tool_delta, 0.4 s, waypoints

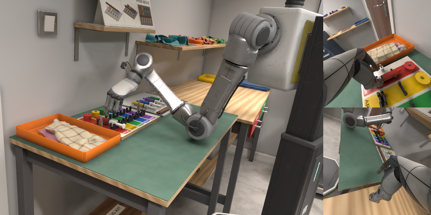R 402 304 1482, 0 100 0, -92 0 -40, 47, tips 12 8 134, 16 94 136, 7 47 81, -11 43 71. L -163 354 1023, -22 97 12, 46 0 89, 16, tips 15 -28 134, 16 -73 136, 7 -47 80, -11 -44 71. Base. Camera 434, 3 29 96, 99 -11 0

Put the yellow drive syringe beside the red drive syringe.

R500500500t500500500i500499500m500500500r500500500 L498522481492494536503t500502500i500498500m500500500r500500500 B500500500
